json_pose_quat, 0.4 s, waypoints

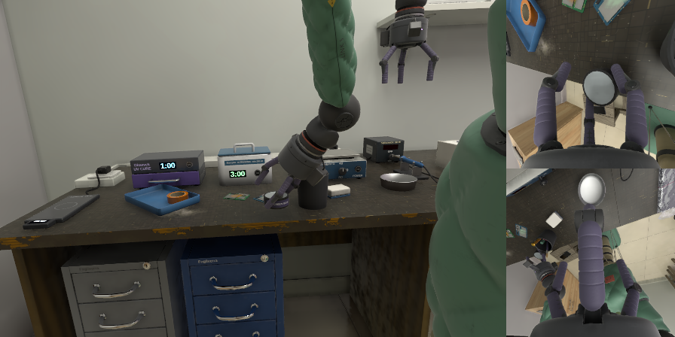R 576 -154 296, 0 0 -100, 0 -100 0, 102. L 530 228 56, 46 45 -77, 33 -89 -32, 68. Camera -85 401 272, 95 -21 -23, -22 -97 -5
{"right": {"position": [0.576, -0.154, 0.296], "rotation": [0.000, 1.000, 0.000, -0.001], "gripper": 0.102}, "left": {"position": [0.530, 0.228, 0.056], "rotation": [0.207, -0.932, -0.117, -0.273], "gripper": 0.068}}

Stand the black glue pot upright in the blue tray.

{"right": {"rotation": [0.001, 1.000, 0.000, -0.001]}, "left": {"position": [0.611, 0.339, 0.068], "rotation": [0.209, -0.932, -0.121, -0.271], "gripper": 0.058}}
